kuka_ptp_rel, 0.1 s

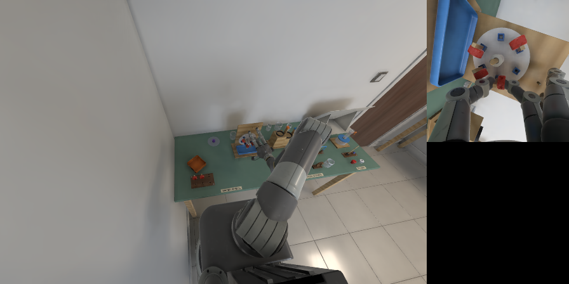R joints 47 74 3 103 -28 -87 10, 646 -273 139, 97 12 -21, 17 30 94, 3, tips 0 -17 174, 30 108 170, 0 9 176, -30 108 170. Torso joints 916. Base. Camera 15 145 999, 61 -9 -79, -14 -99 0

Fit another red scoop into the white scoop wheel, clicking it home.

GRIP(0.0)
